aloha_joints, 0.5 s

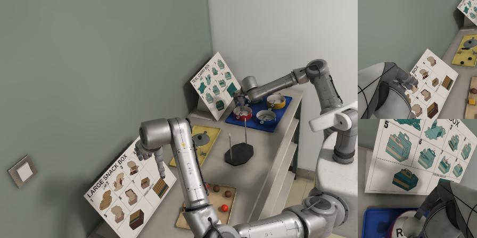R joints 85 90 -98 103 62 -60 84, 658 -568 879, 0 0 -100, 76 -65 0, 19, tips 14 25 134, 17 73 135, 7 47 74, -11 45 66. L joints 94 76 -36 90 102 -100 14, 603 349 1251, 0 -1 -100, -87 50 0, 104, tips 9 10 133, 25 -112 135, 6 -113 135, -11 -113 131. Torso joints 559. Base. Camera 36 987 1995, 47 -68 -56, -87 -47 -15
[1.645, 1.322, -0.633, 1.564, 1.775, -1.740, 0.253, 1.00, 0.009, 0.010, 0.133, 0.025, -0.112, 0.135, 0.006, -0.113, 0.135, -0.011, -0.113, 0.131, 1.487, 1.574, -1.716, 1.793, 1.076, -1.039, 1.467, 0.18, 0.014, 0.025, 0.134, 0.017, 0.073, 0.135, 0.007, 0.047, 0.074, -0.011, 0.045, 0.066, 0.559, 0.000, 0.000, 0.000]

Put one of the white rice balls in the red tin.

[1.645, 1.322, -0.633, 1.564, 1.774, -1.740, 0.253, 1.00, 0.009, 0.010, 0.133, 0.025, -0.112, 0.135, 0.006, -0.113, 0.135, -0.011, -0.113, 0.131, 1.429, 1.549, -1.723, 1.773, 1.029, -0.992, 1.508, 0.03, 0.014, 0.029, 0.133, 0.017, 0.069, 0.135, 0.006, 0.047, 0.074, -0.010, 0.045, 0.066, 0.559, 0.000, 0.000, 0.000]
